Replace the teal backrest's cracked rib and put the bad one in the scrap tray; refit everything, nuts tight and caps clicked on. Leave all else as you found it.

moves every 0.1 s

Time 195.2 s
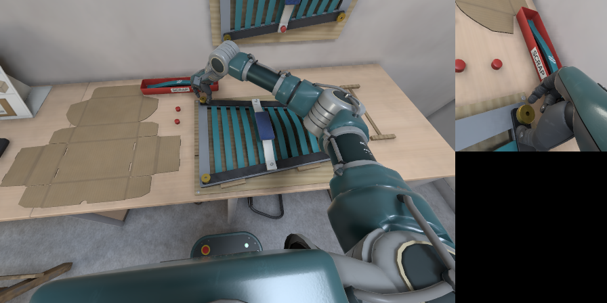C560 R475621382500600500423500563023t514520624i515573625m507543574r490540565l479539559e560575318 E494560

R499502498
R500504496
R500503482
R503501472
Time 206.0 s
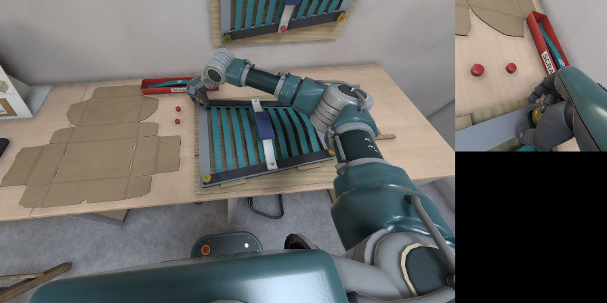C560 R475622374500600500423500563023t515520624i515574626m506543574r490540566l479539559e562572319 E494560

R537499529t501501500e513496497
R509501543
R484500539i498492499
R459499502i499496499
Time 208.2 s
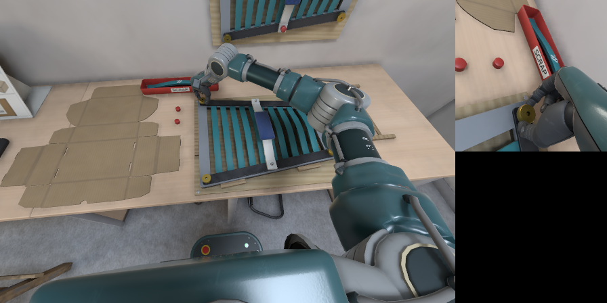C560 R475623382500600500423500564011t515528624i517564626m506543572r490540564l479539557e560572319 E494560

Rt505540481i507462479m500500497r500500497
Rt505540481i506461478m500500497r500500497l501501498
Ri507461479m500500497l500500498
R499499499500501500500m500500497r500500497l500500498
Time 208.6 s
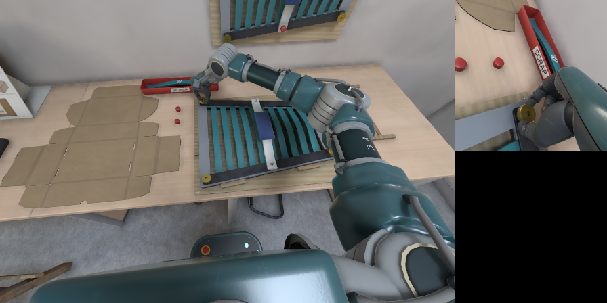C560 R475623382500600500423500564011t515528624i516564625m507544569r490540561l479539555e560572319 E494560

R499499499500506500500m500500497r500500497l500500498e499497501
R499499499500511499500
R500499499500514499500m500500497r500501498l500501498
R500499499500515500500
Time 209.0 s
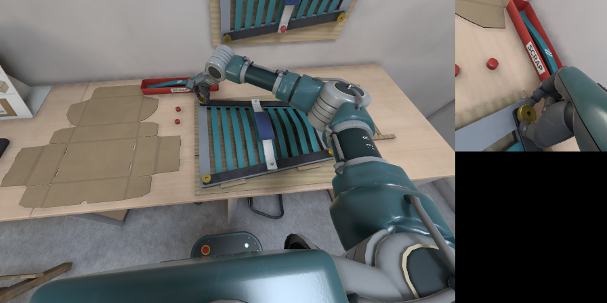C560 R475623381500600500433500574011t512528624i516564625m507544565r490540558l479540552e560571320 E494560

R500499500501515500500
R500499500501515500500t510540481m500501498r499501499l500501499
R500499500500512500500
R500499499500508500500t514540481r500501499l500501499
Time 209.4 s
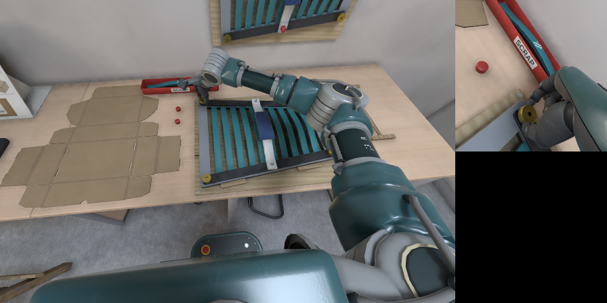C560 R475623382499600500447500585011t509529624i517564625m507545563r490541557l478541551e560572320 E494560

R500499500500506499500
R500499499500505499500t515540481r500502499
R500499499500505499500
R500499499500505500500
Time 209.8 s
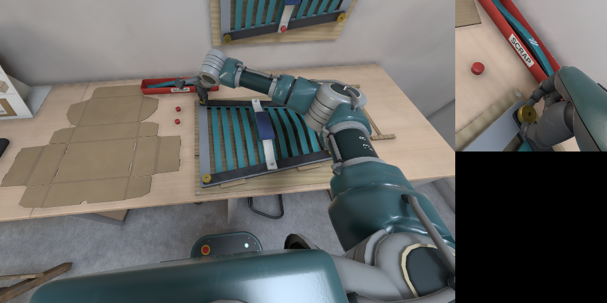C560 R475623382500600500453500588011t510528624i517564625m507545563r490543556l478542551e559572320 E494560

R500499499500506500500
R500499499500506500500
R500499499500505499500t515540480
R500499499500505499500
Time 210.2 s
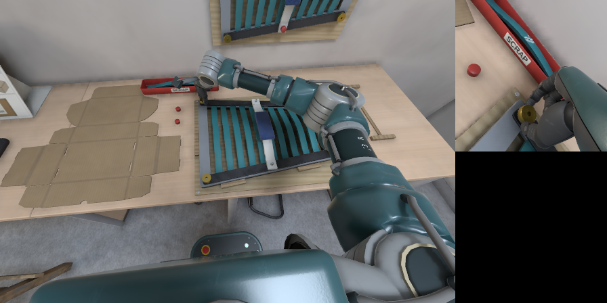C560 R475623382500600500459500591011t511528624i517564625m507545563r490543556l478542551e558572320 E494560

R500499499500506500500
R499499499500506500500e497498501
R499499499500506500500
R499499499500506499500t515540480
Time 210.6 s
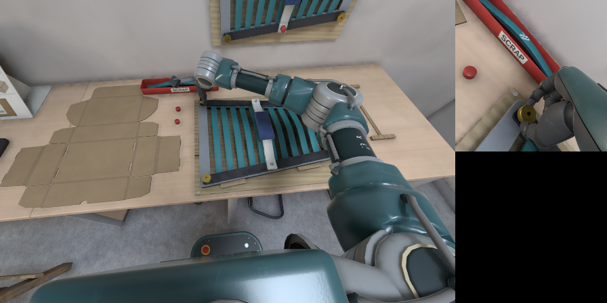C560 R475623382500600500465500594011t511528624i517564625m507545563r490543556l478542551e557571320 E494560

R499500499500499500500
hold
Rt516541480i507462480
hold
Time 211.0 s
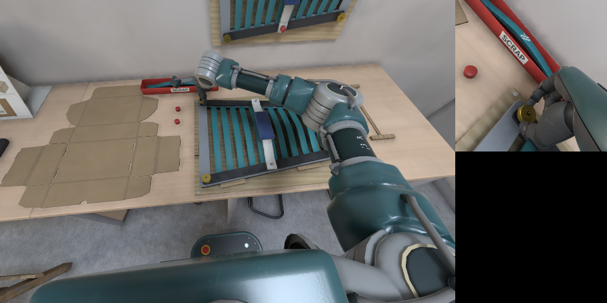C560 R475623382500600500464500593011t512528624i516564625m507545563r490543556l478542551e557572320 E494560

hold
R499499499500497500500t510526491i504475491
R499499499500494500500t501505499i501496499
Rt499499500i499501500
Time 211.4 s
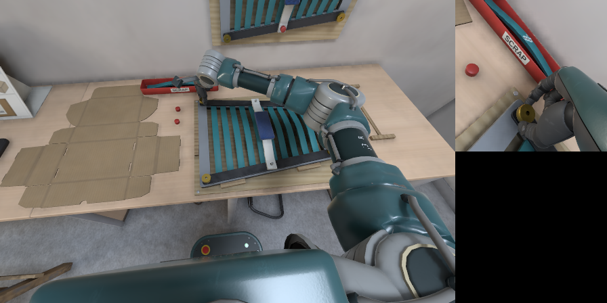C560 R475623382500600500459500591013t514527624i518565626m507545563r490543556l478542551e558571320 E494560

Rt498499500i498501500
Rt499499500i499501500
Rt500498500i500502500
Rt502494499i500507499m500499503r500498502l500499502
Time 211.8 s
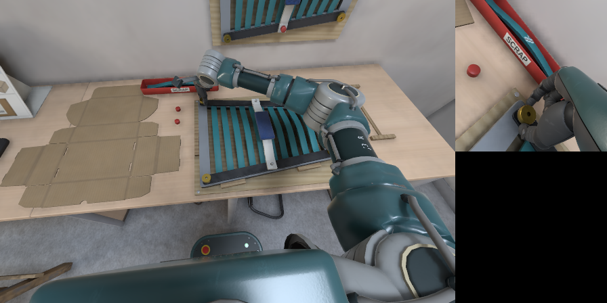C560 R475623382500600500459500591017t512524624i516567626m507545563r490543556l478542551e558571320 E494560

Rt503490499i500511499m500499507r500499504l500499503
Rt502493500i499508500m500499508r500497504l501498506
Rt501497500m500500506r500499505l500499504
Ri499500500m500500504r500500504l500500502
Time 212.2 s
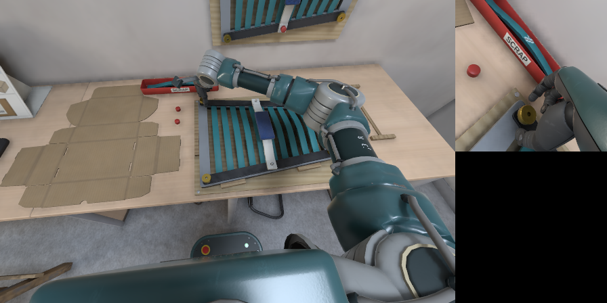C560 R475623382500600500459500591029t514516624i515577626m507543572r490540562l478540556e558571320 E494560

Rm500500503r500500504l500500502
Rt501501501r500500502
Rr500500502
Rr500500502l501500502
R500499499
R500494499
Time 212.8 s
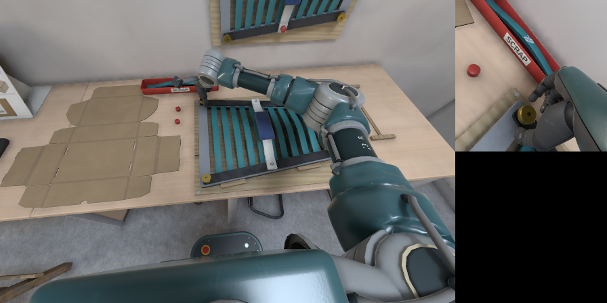C560 R475623382500600500459500591027t515517625i515576625m507543574r490540566l479540559e558571320 E494560

R499487498
R499481499l500499500
R497480499t500504500i500497500
R487481498t500505499i500496500
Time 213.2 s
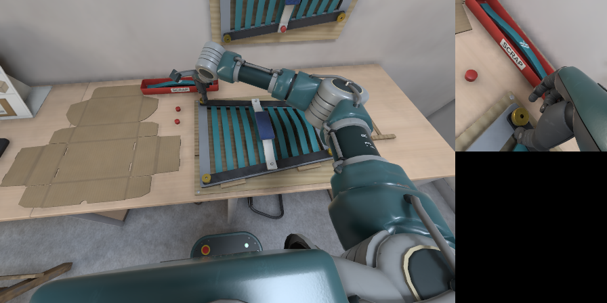C560 R475616382500600500459500591026t515518625i515575625m507543574r490540566l479539559e558569321 E494560

R473484495500501500500t501518496i502483497m500500498r500500498l500500498
R460491493500502499500t500502500i500499500m499500500r499500500l500501500
R453500492500503499500t501513497i502488497m500500499r500500499l500501499e456497506
R452511492501503500500t499493501i499506501m500500502r500500501l500500501e455501503
